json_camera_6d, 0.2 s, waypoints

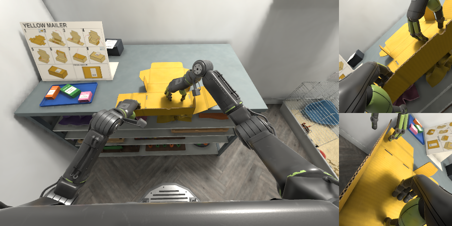R 35 -75 693, 4 50 87, -99 -9 10, 45, tips 15 16 125, 21 76 125, 4 77 125, -12 78 122, -28 80 110. L -156 10 619, 3 38 92, -14 92 -37, 46, tips 15 -16 125, 21 -78 125, 4 -77 125, -12 -78 122, -28 -80 109. Base. Head -1 54. Camera 535, 0 -59 -81
{"right": {"position": [0.035, -0.075, 0.693], "rotation": [-0.129, 0.863, -0.489, -0.991, -0.090, 0.103], "gripper": 0.045, "thumb": [0.015, 0.016, 0.125], "index": [0.021, 0.076, 0.125], "middle": [0.004, 0.077, 0.125], "ring": [-0.012, 0.078, 0.122], "little": [-0.028, 0.080, 0.110]}, "left": {"position": [-0.156, 0.010, 0.619], "rotation": [0.989, 0.119, -0.084, -0.142, 0.917, -0.374], "gripper": 0.046, "thumb": [0.015, -0.016, 0.125], "index": [0.021, -0.078, 0.125], "middle": [0.004, -0.077, 0.125], "ring": [-0.012, -0.078, 0.122], "little": [-0.028, -0.080, 0.109]}, "base": [0.000, 0.000, 0.000], "head": [-0.019, 0.937]}

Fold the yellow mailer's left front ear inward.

{"right": {"position": [0.035, -0.067, 0.703], "rotation": [-0.130, 0.863, -0.489, -0.990, -0.088, 0.108], "gripper": 0.046, "thumb": [0.016, 0.016, 0.125], "index": [0.021, 0.078, 0.126], "middle": [0.004, 0.077, 0.125], "ring": [-0.012, 0.078, 0.122], "little": [-0.028, 0.080, 0.110]}, "left": {"position": [-0.162, -0.002, 0.622], "rotation": [0.989, 0.119, -0.084, -0.142, 0.917, -0.374], "gripper": 0.046, "thumb": [0.015, -0.016, 0.125], "index": [0.021, -0.078, 0.125], "middle": [0.004, -0.078, 0.125], "ring": [-0.012, -0.078, 0.122], "little": [-0.028, -0.080, 0.109]}, "base": [0.000, 0.000, 0.000], "head": [-0.019, 0.937]}
